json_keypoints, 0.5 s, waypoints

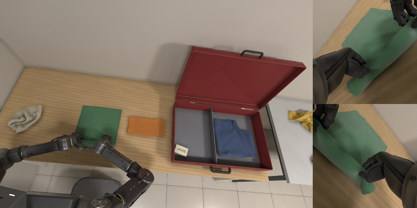R 421 -99 823, -18 -2 -98, 98 9 -18, 4, tips 17 34 103, 18 51 105, 4 49 105, -10 45 103, -23 47 92. L 421 62 822, -18 2 -98, -98 10 18, 4, tips 14 -33 104, 14 -51 105, 3 -48 105, -11 -44 102, -23 -45 92. Base. Camera 180 -328 1965, 45 -7 -89, 7 -99 12
{"right": {"points": [442.6, -97.3, 941.2, 409.4, -100.3, 825.3, 432.8, -98.2, 821.0], "thumb": [16.7, 33.8, 103.0], "index": [18.2, 51.3, 104.9], "middle": [3.8, 49.1, 104.8], "ring": [-10.1, 45.5, 102.5], "little": [-22.8, 46.7, 92.1]}, "left": {"points": [442.3, 59.8, 940.5, 409.4, 62.9, 824.5, 432.9, 60.6, 820.3], "thumb": [14.2, -33.0, 103.6], "index": [14.2, -51.1, 105.3], "middle": [3.4, -48.0, 104.6], "ring": [-10.6, -44.2, 102.4], "little": [-23.3, -45.4, 92.1]}, "base": [0.0, 0.0, 0.000]}

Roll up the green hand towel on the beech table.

{"right": {"points": [470.1, -96.7, 934.1, 431.4, -100.0, 820.2, 450.7, -98.3, 815.3], "thumb": [15.8, 50.7, 94.3], "index": [17.3, 39.6, 100.6], "middle": [4.0, 44.8, 101.9], "ring": [-10.6, 47.1, 102.6], "little": [-23.4, 49.2, 92.1]}, "left": {"points": [470.6, 60.2, 933.6, 431.9, 63.6, 819.6, 451.2, 61.7, 814.8], "thumb": [15.3, -51.8, 94.7], "index": [17.2, -38.0, 101.3], "middle": [3.8, -44.2, 102.9], "ring": [-10.6, -47.1, 102.0], "little": [-23.3, -48.3, 92.1]}, "base": [0.3, 0.0, 0.000]}
